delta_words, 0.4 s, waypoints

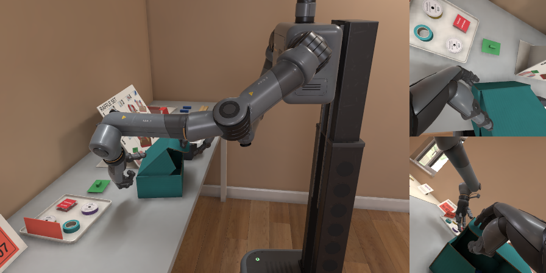R -59 454 1053, -65 72 -25, -68 -69 -25, 40, tips 17 19 123, 26 75 125, 6 75 125, -13 40 67. L -243 496 984, 54 39 75, 53 -84 6, 93, tips 16 8 123, 29 -101 125, 6 -101 125, -13 -41 66. Base. Camera 622, -1 36 93, 100 2 0

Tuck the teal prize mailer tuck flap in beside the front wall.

R left 1 away 3 tipaway 0 open 1t500500500i500500500m500500500r500500500 L down 17 away 37 tipaway 0t500500501i500501500m500500500r500500500 B500500500
